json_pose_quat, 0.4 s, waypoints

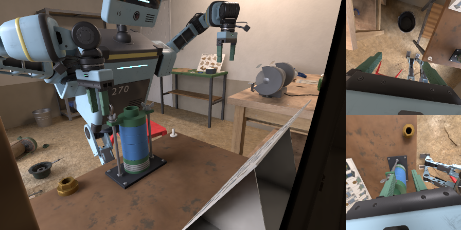R 384 -298 240, 1 0 -100, -99 -15 -1, 44. L 455 334 350, 0 0 -100, 0 -100 0, 110. Base. Camera 935 -555 422, -65 68 -34, 73 68 -2
{"right": {"position": [0.384, -0.298, 0.240], "rotation": [0.005, -0.757, 0.654, -0.005], "gripper": 0.044}, "left": {"position": [0.455, 0.334, 0.350], "rotation": [0.000, -1.000, 0.000, 0.000], "gripper": 0.110}, "base": [0.000, 0.000, 0.000]}

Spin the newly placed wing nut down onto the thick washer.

{"right": {"position": [0.398, -0.263, 0.240], "rotation": [0.004, -0.757, 0.653, -0.003]}, "left": {"position": [0.455, 0.335, 0.349]}}
